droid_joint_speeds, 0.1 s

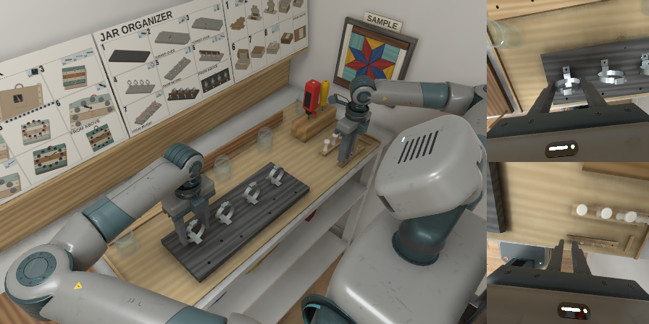R joints 91 86 -91 124 -88 89 -141, 425 -476 58, 0 3 -100, -2 -100 -3, 20. L joints 93 31 -88 116 93 -92 85, 520 100 90, 0 0 -100, -1 -100 0, 63. Torso joints 619. Base. Camera 13 413 887, 52 -51 -68, -70 -71 0

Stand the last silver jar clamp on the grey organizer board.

[0.00, 0.00, 0.00, 0.00, 0.00, 0.00, 0.00, 0.84, -0.03, 0.00, -0.02, 0.00, -0.04, 0.02, 0.00, 0.59, 0.000, 0.000, 0.000, 0.00]
